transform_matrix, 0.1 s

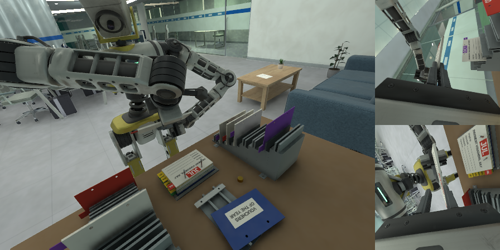R 385 -38 312, -69 18 -70, 68 -15 -72, 30. L 306 -24 227, 40 -82 42, 60 -11 -79, 4. Base. Camera 795 -216 544, -71 45 -54, 59 80 -11
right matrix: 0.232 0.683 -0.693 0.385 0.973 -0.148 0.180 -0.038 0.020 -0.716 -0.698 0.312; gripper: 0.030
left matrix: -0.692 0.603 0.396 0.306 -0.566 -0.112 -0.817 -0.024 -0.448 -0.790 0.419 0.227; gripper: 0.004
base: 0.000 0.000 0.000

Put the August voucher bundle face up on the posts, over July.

right matrix: 0.239 0.704 -0.669 0.383 0.970 -0.142 0.198 -0.033 0.044 -0.696 -0.716 0.299; gripper: 0.027
left matrix: -0.728 0.492 0.478 0.301 -0.587 -0.086 -0.805 -0.017 -0.355 -0.866 0.352 0.201; gripper: 0.000
